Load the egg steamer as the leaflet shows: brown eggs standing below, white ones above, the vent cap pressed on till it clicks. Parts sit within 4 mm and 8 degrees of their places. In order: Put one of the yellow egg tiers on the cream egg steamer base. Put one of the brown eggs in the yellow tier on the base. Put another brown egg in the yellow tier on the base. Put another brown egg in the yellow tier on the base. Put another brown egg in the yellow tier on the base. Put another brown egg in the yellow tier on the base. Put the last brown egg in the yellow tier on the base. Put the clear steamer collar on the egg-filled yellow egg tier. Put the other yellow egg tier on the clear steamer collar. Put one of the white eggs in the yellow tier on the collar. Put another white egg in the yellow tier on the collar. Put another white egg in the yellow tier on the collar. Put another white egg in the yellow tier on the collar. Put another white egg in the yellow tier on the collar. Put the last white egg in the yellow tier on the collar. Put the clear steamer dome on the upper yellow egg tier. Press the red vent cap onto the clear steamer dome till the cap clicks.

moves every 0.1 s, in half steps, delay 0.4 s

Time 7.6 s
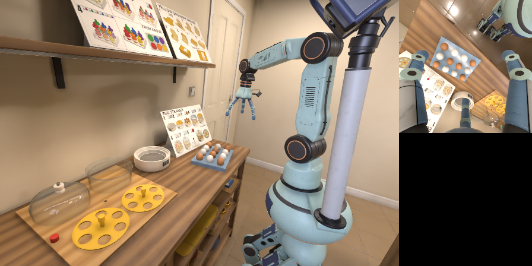C520 R561560499501600499470499405142t500418647i571541647m429541647e604478426

hold
R500502500
Re499488503
R500502500e497476507
Re496466509
Re497462511
Re497462511
Re496464512
R500502500e497470511
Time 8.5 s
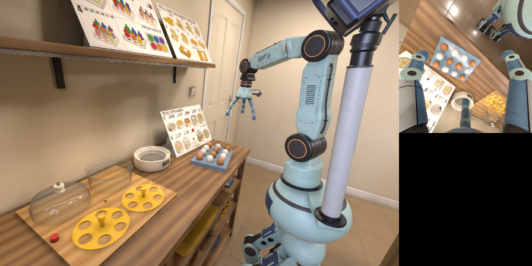C520 R561560499500600499470499405142t500418647i571541647m429541647e603476427

R500498500e499480505
Re499490503
hold
hold
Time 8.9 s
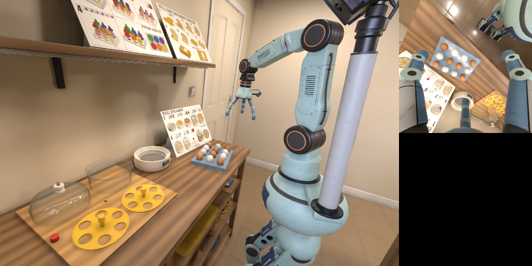C520 R561560499500600499470499405142t500418647i571541647m429541647e603468429

hold
hold
hold
B500502499
